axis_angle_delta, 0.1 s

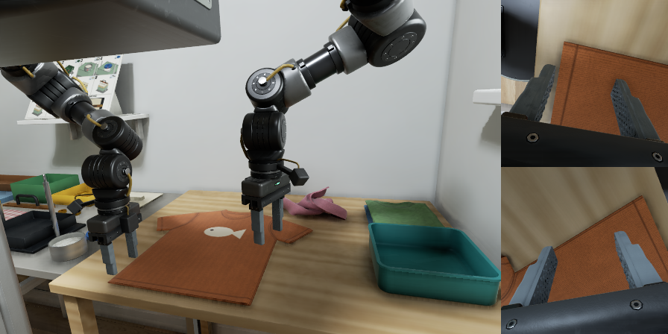R 345 -171 116, 0 0 -100, -94 35 0, 60. L 284 156 44, 0 0 -100, 100 0 0, 59. Base. Camera -190 -298 388, 93 28 -24, 27 -96 -5

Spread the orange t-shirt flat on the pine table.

right position: -2.1 1.5 -2.1; rotation: 0.00 0.00 1.00 7.2; gripper: 5.5
left position: -0.1 0.1 -0.4; gripper: 5.5
